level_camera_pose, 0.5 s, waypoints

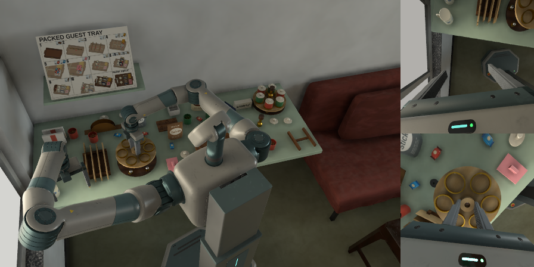R -286 1456 1156, 0 100 0, 66 0 -75, 40. L -482 1268 785, 0 100 0, 84 0 54, 128. Base. Camera 1558, 3 75 66, 100 -4 0
R429864539500600500566500425040 L380817446500600500584500554128 B500500500

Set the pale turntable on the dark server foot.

R428866539500600501563500422030
